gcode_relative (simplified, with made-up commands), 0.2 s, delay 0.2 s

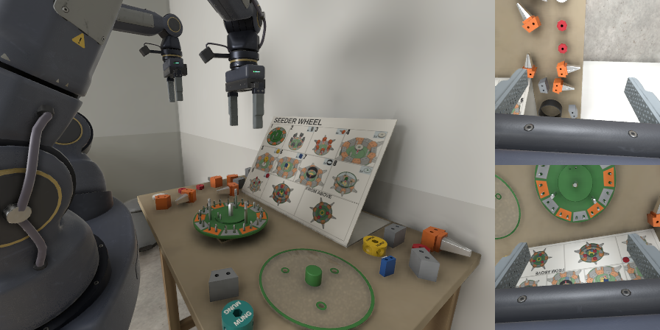R 445 12 267, 0 0 -100, 0 100 0, 110. L 366 377 338, 0 0 -100, 0 100 0, 110. Base. Camera 175 -487 300, 47 85 -24, 87 -49 -2

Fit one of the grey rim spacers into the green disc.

T1 G91 G1 X-14.6 Y-19.6 Z-20.3 A0.0 B0.0 C-1.3 S110.0
T2 G91 G1 X16.1 Y0.5 Z-13.8 A-0.1 B0.1 C1.5 S110.0
